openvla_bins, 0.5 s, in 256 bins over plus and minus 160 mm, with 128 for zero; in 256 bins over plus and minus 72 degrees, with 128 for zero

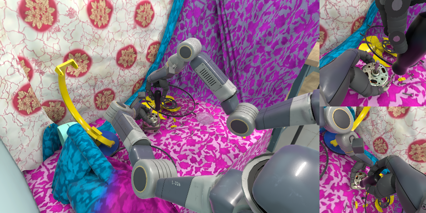R -9 -38 869, 2 81 59, -92 -22 32, 21, tips 16 28 124, 24 63 125, 6 66 125, -10 41 61, -22 40 55. L -42 52 971, 63 50 59, 28 56 -78, 68, tips 15 -6 125, 23 -88 126, 6 -89 126, -11 -43 56, -22 -42 51. Camera 675, -2 -81 -59

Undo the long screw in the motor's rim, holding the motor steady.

135 131 124 135 43 72 12 128 133 127 127 124 127 128 125 127 128 129 124 128 129 126 128 128 128 128 128 128 142 128 128 128 128 128 128 128 128 128 128 128 128 128 128 128
